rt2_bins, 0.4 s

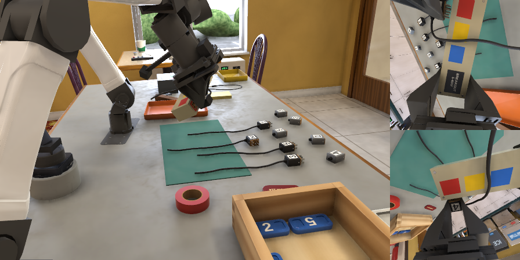R 304 137 134, 53 13 -84, 24 92 30, 24. L 295 256 145, 42 -23 -88, -80 36 -48, 52. Camera 332 -541 342, -6 92 -38, 100 4 -5

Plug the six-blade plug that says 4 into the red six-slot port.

0 127 129 131 130 129 128 207 128 128 128 128 128 128 113
